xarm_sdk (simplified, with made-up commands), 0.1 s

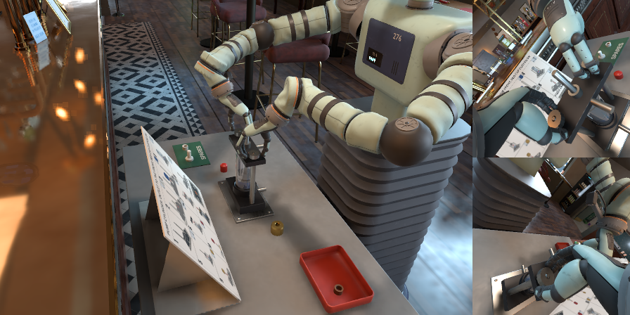R 481 -64 212, 0 -1 -100, -54 84 -1, 36, tips 13 15 105, 21 64 106, 5 63 105. L 479 60 211, -1 1 -100, -97 26 1, 37, tips 14 -15 105, 21 -64 106, 5 -64 105. Base. Camera 783 818 750, -26 -78 -56, -95 31 1
right.set_servo_cartesian([480.8, -64.0, 211.9, -179.3, -0.4, -147.2])
right.set_gripper_position(381)
right.move_thumb(13.0, 14.7, 104.7)
right.move_index(21.0, 63.7, 105.6)
right.move_middle(4.6, 63.1, 105.4)
left.set_servo_cartesian([479.5, 60.0, 210.6, 179.3, 0.4, -105.0])
left.set_gripper_position(388)
left.move_thumb(13.6, -14.7, 104.7)
left.move_index(21.0, -64.2, 106.1)
left.move_middle(5.5, -64.0, 105.5)
base.move(0.0, 0.0, 0.0)

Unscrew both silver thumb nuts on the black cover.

right.set_servo_cartesian([480.0, -64.2, 211.4, -179.8, 0.0, -173.3])
right.set_gripper_position(406)
right.move_thumb(13.1, 13.5, 104.7)
right.move_index(20.0, 64.4, 105.5)
right.move_middle(5.1, 64.8, 105.4)
left.set_servo_cartesian([479.5, 60.2, 210.4, 179.6, -0.3, -131.0])
left.set_gripper_position(415)
left.move_thumb(12.7, -13.3, 104.7)
left.move_index(20.1, -65.4, 105.1)
left.move_middle(5.5, -64.9, 105.4)
base.move(0.0, 0.2, 0.0)
